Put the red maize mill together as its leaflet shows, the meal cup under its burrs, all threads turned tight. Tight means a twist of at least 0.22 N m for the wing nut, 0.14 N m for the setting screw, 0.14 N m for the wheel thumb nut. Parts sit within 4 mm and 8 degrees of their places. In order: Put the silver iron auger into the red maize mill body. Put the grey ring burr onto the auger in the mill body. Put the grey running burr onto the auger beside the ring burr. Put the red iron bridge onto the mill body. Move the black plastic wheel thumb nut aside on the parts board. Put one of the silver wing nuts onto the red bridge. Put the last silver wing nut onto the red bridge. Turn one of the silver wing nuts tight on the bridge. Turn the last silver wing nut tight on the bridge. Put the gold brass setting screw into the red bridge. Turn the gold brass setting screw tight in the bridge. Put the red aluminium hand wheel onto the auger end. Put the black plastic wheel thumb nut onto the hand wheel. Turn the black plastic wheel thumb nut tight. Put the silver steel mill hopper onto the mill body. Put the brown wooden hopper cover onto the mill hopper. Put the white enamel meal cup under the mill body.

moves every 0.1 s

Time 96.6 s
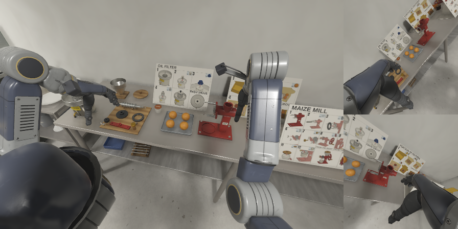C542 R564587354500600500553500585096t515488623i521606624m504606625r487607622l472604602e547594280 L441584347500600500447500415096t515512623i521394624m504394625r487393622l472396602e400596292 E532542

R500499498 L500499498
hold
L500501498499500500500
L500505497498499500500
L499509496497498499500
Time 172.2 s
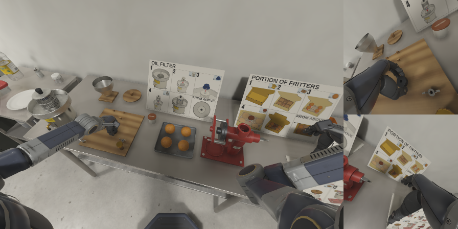C550 R620614311500600500543500590096t515488623i521606624m504606625r487607622l472604602e566622282 L421669364501600498500498400029t515475624i524432625m505431625r490457556l478458551e385589273 E500550

Lt500503500i500496500m500496500
Lt500508500i500492500m500492500r500501502l500501501
Lm501494500r500502506l501503503
Lr500501504l500501504
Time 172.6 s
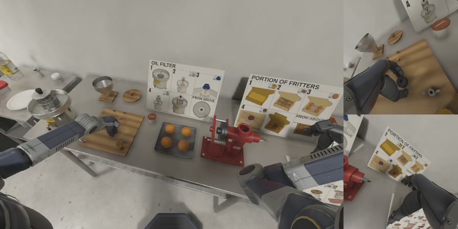C550 R620614311500600500543500590096t515488623i521606624m504606625r487607622l472604602e566622282 L421669364501600498500498400044t515483624i524423625m506423625r490459560l478460553e385589273 E500550

Lr500500503l501501503
Lr500501505l501501505
hold
Ll500500504
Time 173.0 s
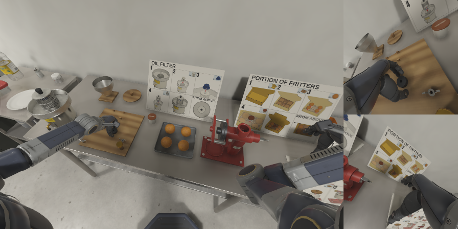C550 R620614311500600500543500590096t515488623i521606624m504606625r487607622l472604602e566622282 L421669364501600498500498400046t515484624i524423625m506423625r490460565l479461558e385589273 E500550

Lr500500502
hold
hold
L500487499e497490502
L498475498t500496500i500504500m500504500e493483500
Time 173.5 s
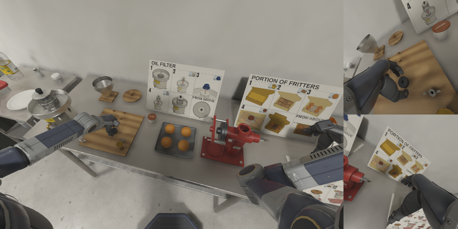C550 R620614311500600500543500590096t515488623i521606624m504606625r487607622l472604602e566622282 L421667364501600499500499400046t515484624i524423625m506423625r490460566l478461560e385587274 E500550

L489469495500502500500t500495500i500505500m500505500e489478494
L478470492501504500500t500495500i500505500m500505500e486474488
L466476489501506500500t500496500i500505500m500505500e485473482
L459484486500507500500t500496500i500504500m500504500
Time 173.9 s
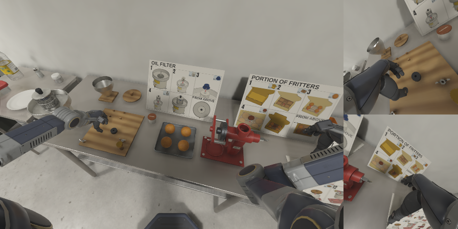C550 R620614311500600500543500590096t515488623i521606624m504606625r487607622l472604602e566622282 L409654360500600499493499400033t515478624i524430625m506430625r490460566l478461560e379576268 E500550

L456491484500507500500t500501500i499500500m500501500
L456497482501507500500t501492498i499504499m500504498r500500499l501500499
L459505480501507500500t500498500i500501500m500501500r500499500l501500500
L463511480500507500500t501491498i500504499m500504499r500500499l500500499
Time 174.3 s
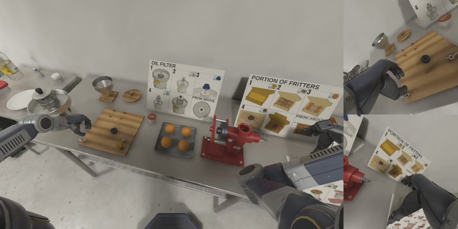C550 R620614311500600500543500590096t515488623i521606624m504606625r487607622l472604602e566622282 L391655353500600500483500401026t515473624i523432625m506432625r490460566l479461559e375575256 E500550

L473513484500505500500t501482495i499509498m500509497r500500497l500500497
L484513490500503501500t500497500i500501500m500502500r501500500l500501500
L493508495500502501500t499509503i501496502m500495502r500500501l500500501
Lt499513503r500500502
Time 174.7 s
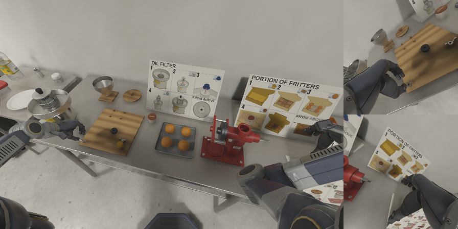C550 R620614312500600500543500590096t515488623i521606624m504606625r487607622l472604602e566622282 L384659349500600500479500402018t515468623i523434625m506435624r490460565l479461559e377582251 E500550

hold
Lt500502500i500499500m500499500
L501501499
L501512499e502505504
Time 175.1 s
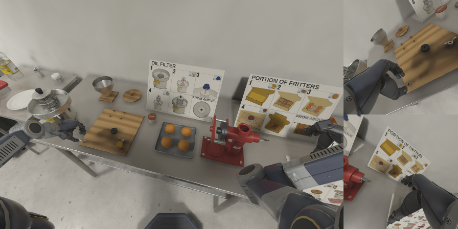C550 R620614311500600500543500590096t515488623i521606624m504606625r487607622l472604602e566622282 L384660349500600500479500402028t515475624i524432626m506432625r490460566l478461559e377582251 E500550

L500523499e505512506
L500525499500499500500e506515505
L501521499e506514504
L501512499e504508503
